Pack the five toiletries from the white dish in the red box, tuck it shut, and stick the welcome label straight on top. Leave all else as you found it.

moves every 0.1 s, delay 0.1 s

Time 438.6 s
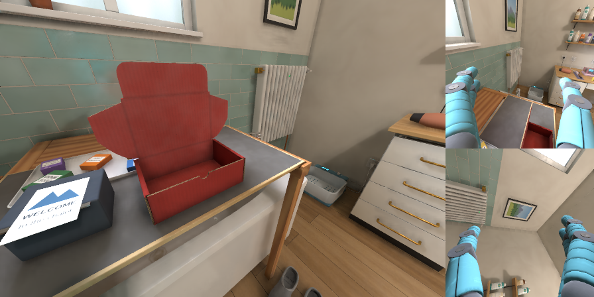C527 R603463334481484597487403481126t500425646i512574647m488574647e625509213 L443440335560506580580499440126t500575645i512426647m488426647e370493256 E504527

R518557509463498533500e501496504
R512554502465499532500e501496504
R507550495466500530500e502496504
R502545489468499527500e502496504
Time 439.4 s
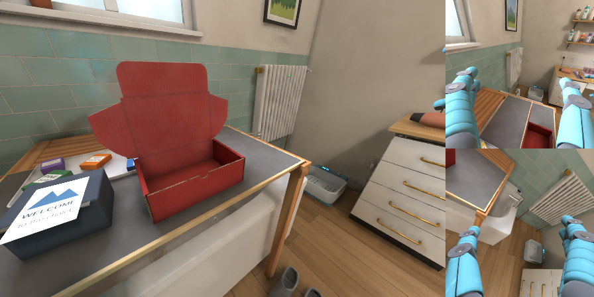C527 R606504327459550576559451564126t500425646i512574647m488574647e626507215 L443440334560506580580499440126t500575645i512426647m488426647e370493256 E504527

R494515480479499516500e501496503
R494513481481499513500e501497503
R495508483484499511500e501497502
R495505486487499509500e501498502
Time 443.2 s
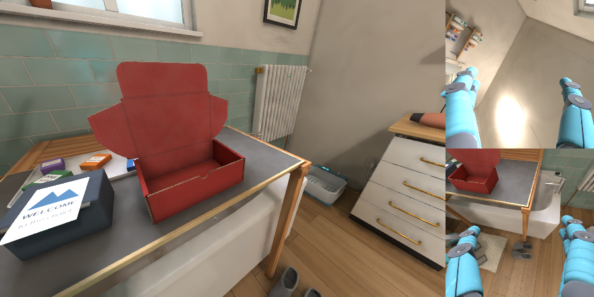C527 R601511314440561551564500577126t500425646i512574647m488574647e626505217 L426422318561442554421451537126t500575645i512426647m488426647e362501232 E504527

L462512520469512463500
L463518520469511464500
L465524520469511463500
L468530519470510463500e497501486
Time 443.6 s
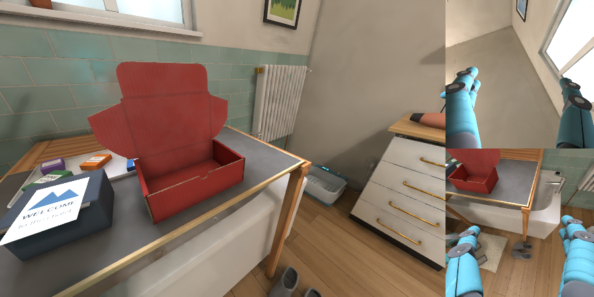C527 R601511314439561551564500577126t500425646i512574647m488574647e626505217 L409428327540445573422521558126t500575645i512426647m488426647e361501225 E504527

L471536518470509464500e498502486
L475539515470509465500e498500486
L479541510470508464500e497497485
L484545507470507465500e497498486
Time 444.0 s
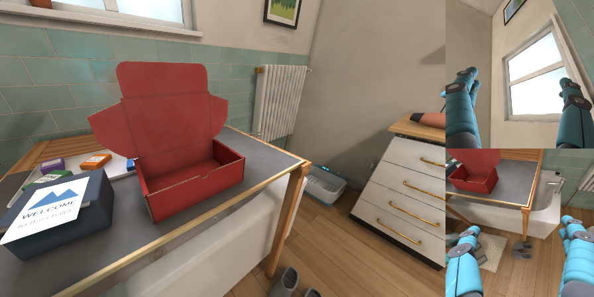C527 R601511314440561551564500577126t500425646i512574647m488574647e626505217 L396445335526465590459580543126t500575645i512426647m488426647e359501219 E504527

L489545504471507467500e498499487
L493543500472506468500e498498488
L497543495473505469500
L499544492473504470500
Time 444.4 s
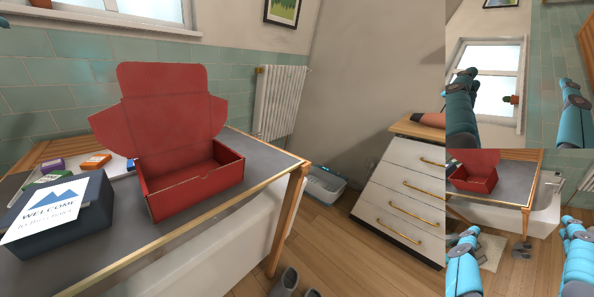C527 R601511314440561551564500577126t500425646i512574647m488574647e626505217 L392465336525495597509600503126t500575645i512426647m488426647e359500213 E504527

L496543488471502470500
L489548483468498470500
L483548479468494472500
L480544477470492476500e500498485
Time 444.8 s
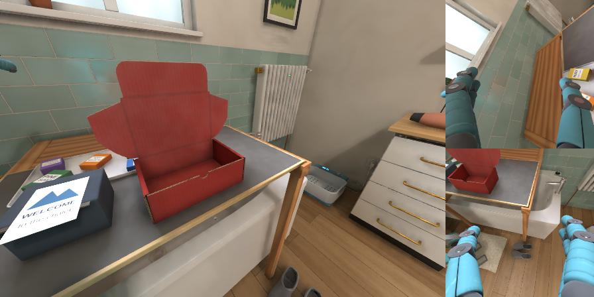C527 R601511314439561551564500577126t500425646i512574647m488574647e626505217 L389486330529526592551577462126t500575645i512426647m488426647e358498206 E504527

L481538475472491479500e500498486
L485532474475491482500e499495487
L488529474477492484500e499495488
L490522475480493486500e500498490
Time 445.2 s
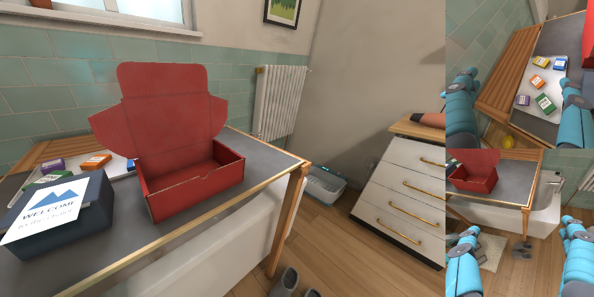C527 R601511314439561551564500577126t500425646i512574647m488574647e626505217 L381503318530553579576537446126t500575645i512426647m488426647e358497201 E504527

L492518477483493488500
L494515480485494490500
L496511483488495492500
L497509486490496494500
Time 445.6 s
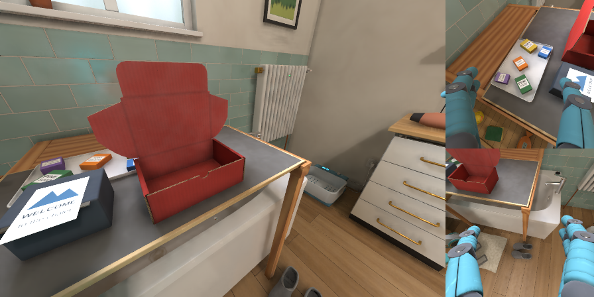C527 R601511314439561551564500577126t500425646i512574647m488574647e626505217 L378511308534565568585510448126t500575645i512426647m488426647e358496197 E504527

L498506490493497496500e500499497
L499503494496499497500e501503499
hold
hold
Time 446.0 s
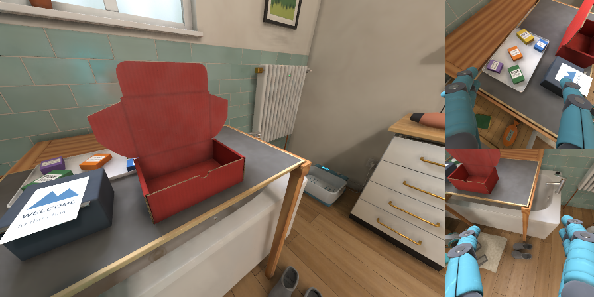C527 R601511314440561551564500577126t500425646i512574647m488574647e626505217 L377513304535569563587500451126t500575645i512426647m488426647e358496196 E504527

hold
L500501501500499500500t500499500i500501500m500501500
L501506503498497501500t500491500i500509500m500509500
L503511505497496502500t500488500i500512500m500512500
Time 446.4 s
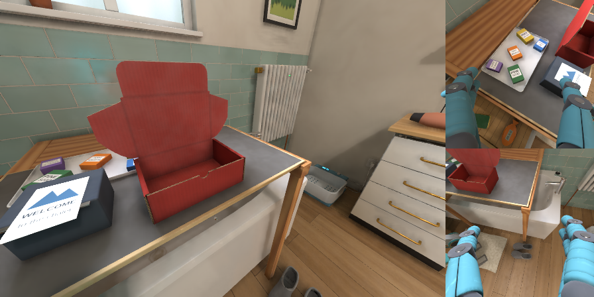C527 R601511314440561551564500577126t500425646i512574647m488574647e626505217 L377514305534570563588500453126t500573646i512428647m488428647e358495196 E504527

L504513507497495502500t500489500i500511500m500511500
L504515508497495502500t500491500i500511500m500511500
L504515508496494502500t500493500i500511500m500511500
L504516508496494501500t500494500i500511500m500511500
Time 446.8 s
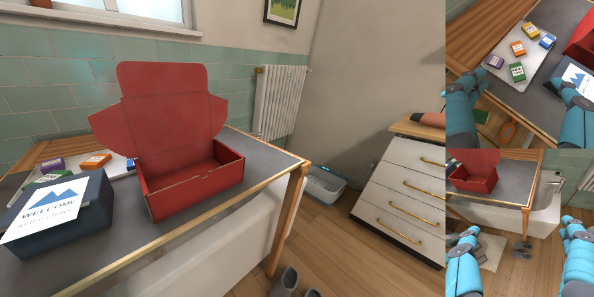C527 R601511314440561551564500577126t500425646i512574647m488574647e626505217 L379521308526574561592500460099t500559646i512443647m488443647e357494199 E504527

L505516508496494501500t500494500i500511500m500511500
L504515509496494502500t500494500i500511500m500511500
L504515508496494502500t500493500i500504500m500504500
L504515508496494501500t500492500i500504500m500504500
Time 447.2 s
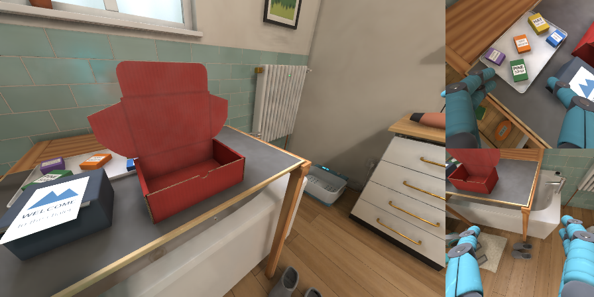C527 R601511314440561551564500577126t500425646i512574647m488574647e626505217 L380528312519579559595500469080t500552646i512455647m488455647e356493204 E504527

L504515507496495501500t500491500i500503500m500503500
L504515508496495501500t500499500i500504500m500504500
L504515508496494501500t500488499i500513499m500513499
L504514507495494501500t500498500i500501500m500501500
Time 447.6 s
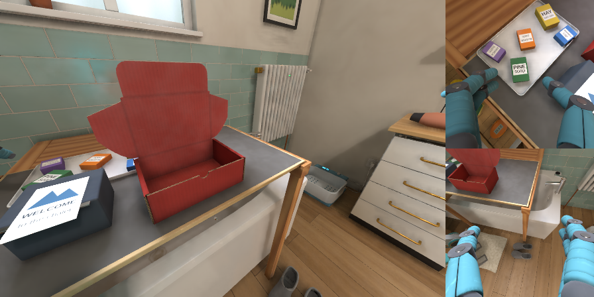C527 R601511314440561551564500577126t500425646i512574647m488574647e626505217 L382534315513582555597500477069t500546646i512460647m488460647e356493210 E504527

L504514506495494501500t500501500i500499500m500499500
L504515507496494501500t500502500i500495500m500495500
L504515507496494501500i500497500m500497500
L504514506496495501500
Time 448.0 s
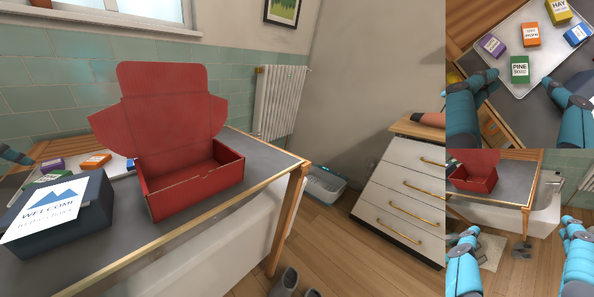C527 R601511314440561551564500577126t500425646i512574647m488574647e626505217 L384541318507586550599500486068t500544646i512459647m488459647e357494217 E504527

L503512506496495500500
L503511505497496500500
L502506503498498500500
hold
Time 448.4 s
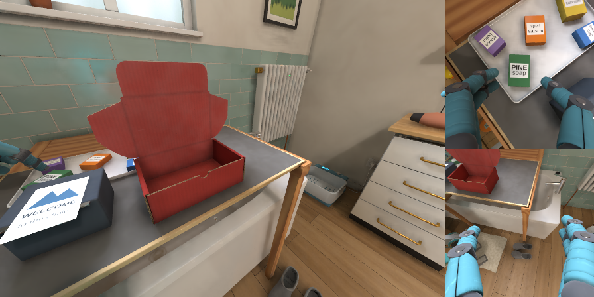C527 R601511314440561551564500577126t500425646i512574647m488574647e626505217 L385545320504588546600500491068t500543646i512458647m488458647e358496222 E504527

hold
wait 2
L501509507
L501519513500499500500t500495500i500504500m500504500
L500524513t500498500i500502500m500502500
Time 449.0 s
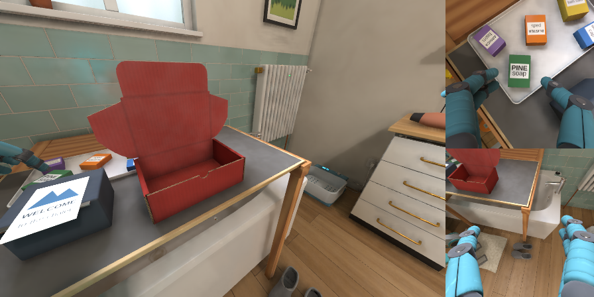C527 R601511314440561551564500577126t500425646i512574647m488574647e626505217 L385548322504589546600500492068t500543646i512458647m488458647e359499224 E504527

L500524509t500493499i500505499m500505499
L500520504t500501500i500499500m500499500
L500514501t500501500i500499500m500499500
L500508500
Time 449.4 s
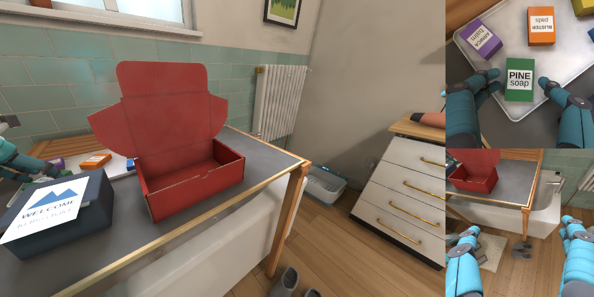C527 R601511314440561551564500577126t500425646i512574647m488574647e626505217 L385557325504589546600500492061t500539645i512461646m488461646e362504226 E504527

hold
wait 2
Lt500495500i500505500m500505500
hold
Lt500495500i500505500m500505500
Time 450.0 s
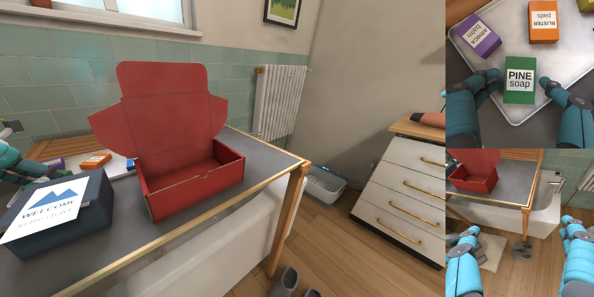C527 R601511314440561551564500577126t500425646i512574647m488574647e626505217 L385559325504589546600500492060t500539646i512462647m488462647e362504226 E504527

Lt500495500i500505500m500505500
Lt500495500i500505500m500505500
Lt500495500i500505500m500505500
Lt500495500i500505500m500505500
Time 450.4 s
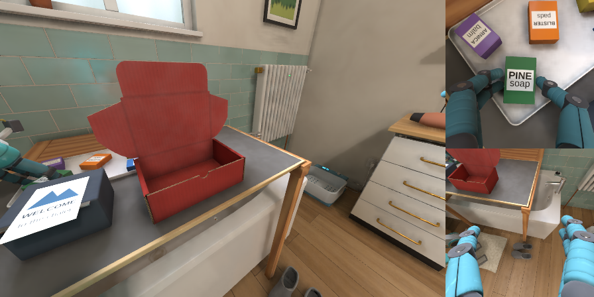C527 R601511314440561551564500577126t500425646i512574647m488574647e626505217 L385559325504589546600500492048t500533646i512468647m488468647e362504226 E504527

Lt500499500i500501500m500501500
Lt500496499i500503499m500503499
Lt500492498i500505499m500505499
Lt500490498i500507499m500507499
hold
L501493500t500490498i500507499m500508499
L502482499501501500500
L505470495503504500500
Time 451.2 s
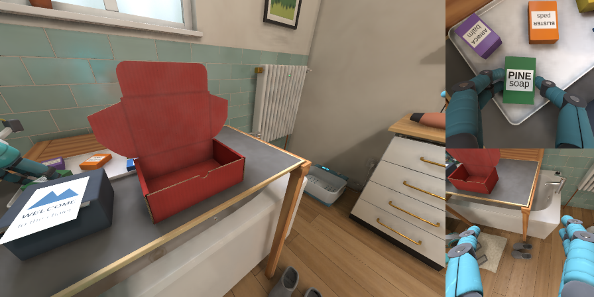C527 R601511314440561551564500577126t500425646i512574647m488574647e626505217 L385557325504589546600500492045t500531646i512469647m488469647e361503226 E504527

L510462490505508499500e489478486
L515462485507511499500e489478480
R500500500 L519466482509514498500
L520474480509515498500
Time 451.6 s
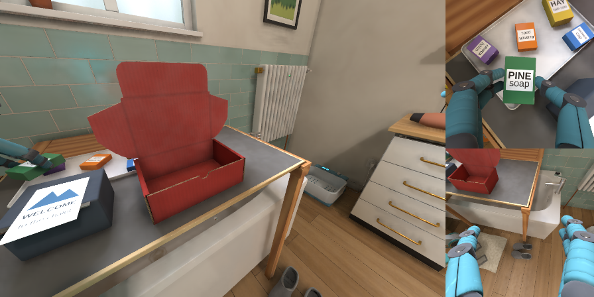C527 R601511314440561551564500577126t500425646i512574647m488574647e626505217 L391541320511584553598500479045t500531646i512469647m488469647e357495217 E504527

L520479480509515497500
L522484479508515496500
L523489479508515496500
L528492479507515497500
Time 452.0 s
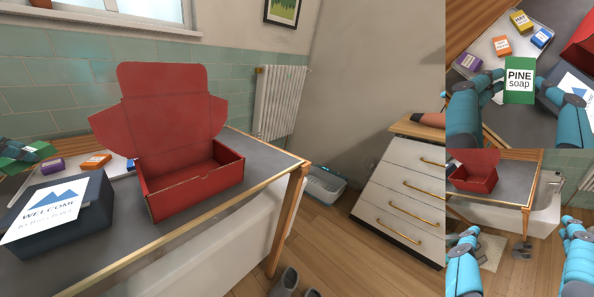C527 R601511314439561551564500577126t500425646i512574647m488574647e626505217 L400532311528576559590500457045t500531646i512469647m488469647e357495205 E504527

L534495480505516497500
L540497483504515497500
L545500487502514497500
L549500493501512499500
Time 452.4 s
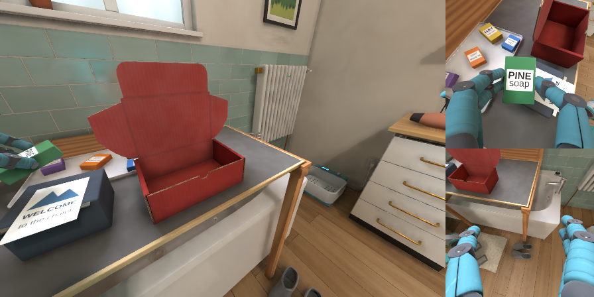C527 R601511314440561551564500577126t500425646i512574647m488574647e626505217 L417531302544570556578500438045t500531646i512469647m488469647e358497203 E504527

L550501498500510500500
L550501502498508501500
L550501506497507502500
L550502510497506503500
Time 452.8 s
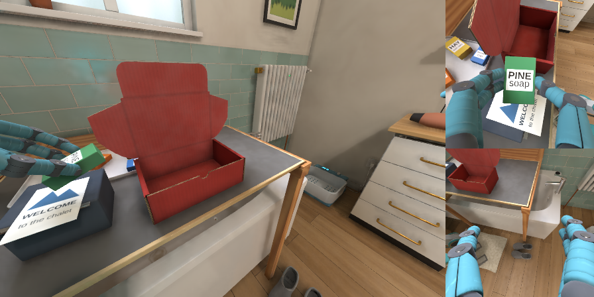C527 R601511314440561551564500577126t500425646i512574647m488574647e626505217 L439531302551571549569500427045t500531646i512469647m488469647e360501221 E504527

L549502514496505504500
L548502519496505504500
L546503524496504505500
L543504528495504506500
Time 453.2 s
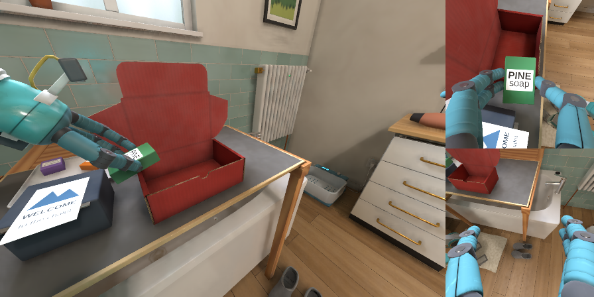C527 R601511314440562551564500577126t500425646i512574647m488574647e626505217 L460533308550576540563500422045t500531646i512469647m488469647e373509248 E504527

L540505532495504506500
L537506535495503506500
L533507538495503507500
L526507538496503507500
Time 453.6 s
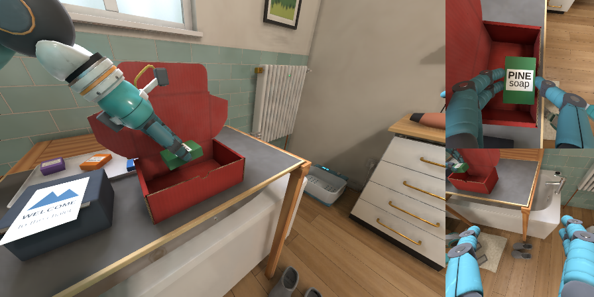C527 R601511314440562551564500577126t500425646i512574647m488574647e626505217 L477535322544584532559500419045t500531646i512469647m488469647e393510269 E504527

L519506534496502506500
L512504523
L505501510500500501500
L500500502
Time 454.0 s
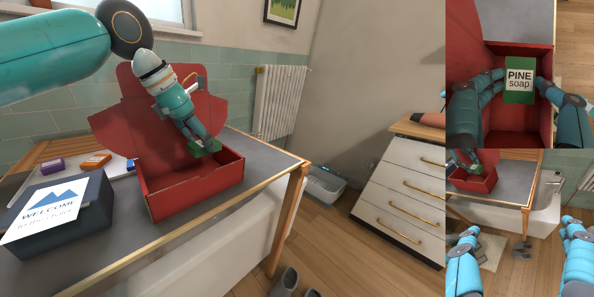C527 R601511314440561551564500577126t500425646i512574647m488574647e626505217 L485538335538589526556500417045t500531646i512469647m488469647e403507277 E504527

hold
hold
L497514501
L495528502500501500500
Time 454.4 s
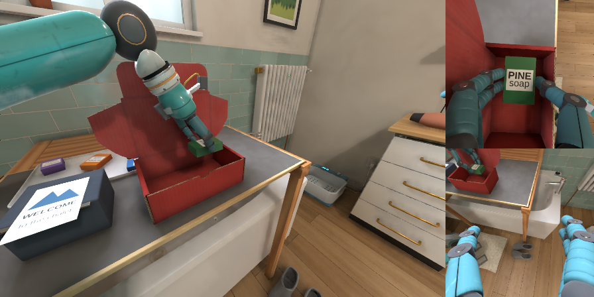C527 R601511314440561551564500577126t500425646i512574647m488574647e626505217 L485538335538588527556501417045t500531646i512469647m488469647e403508277 E504527

L496538501
L499539501
L500534500
L499523499
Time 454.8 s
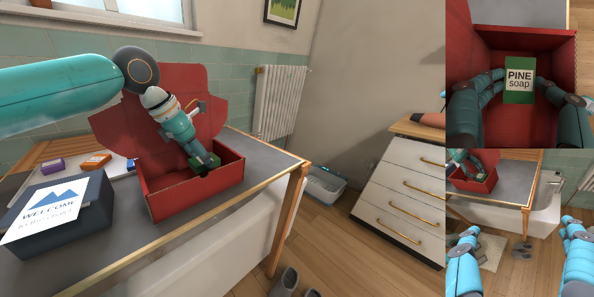C527 R601511314440561551564500577126t500425646i512574647m488574647e626505217 L483555336538589526556500417045t500531646i512469647m488469647e404514272 E504527

L499512499
L500504500
hold
hold
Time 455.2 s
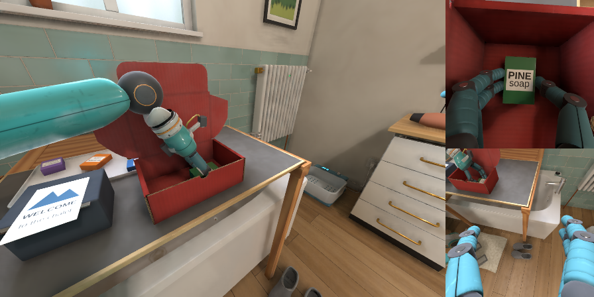C527 R601511314440561551564500577126t500425646i512574647m488574647e626505217 L483559335538588526556501417047t500533646i512469647m488468647e404516271 E504527

Lt500495499i500504499m500504499
Lt500501500i500501500m500501500
Lt500502500i500498500m500498500
Lt500503500i500497500m500497500
Lt500503500i500496500m500496500
Lt500508500i500492500m500492500
Lt500511500i500489500m500489500
hold
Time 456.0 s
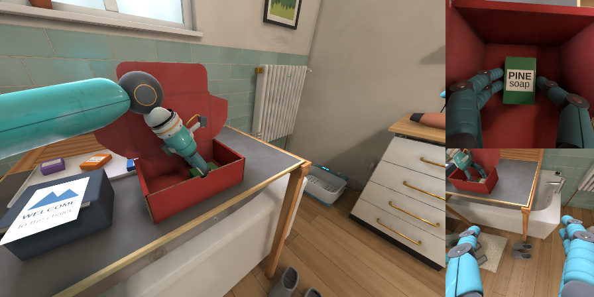C527 R601511314440561551564500577126t500425646i512574647m488574647e626505217 L483559336539588526556500417058t500538646i512463647m488463647e404516272 E504527

hold
hold
hold
L500499500
L500492500
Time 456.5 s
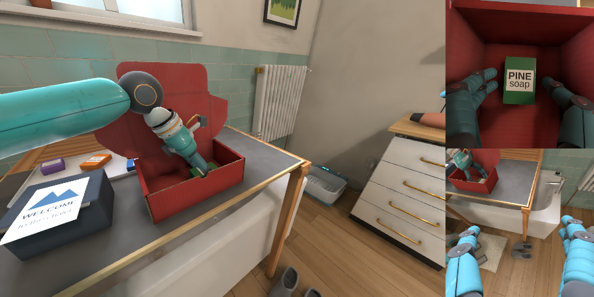C527 R601511314440561551564500577126t500425646i512574647m488574647e626505217 L483559335539588526556500417072t500545646i512456647m488456647e404516272 E504527

L499479500
L497467496500500499500
L494459489501499498500
L488460481503497496500
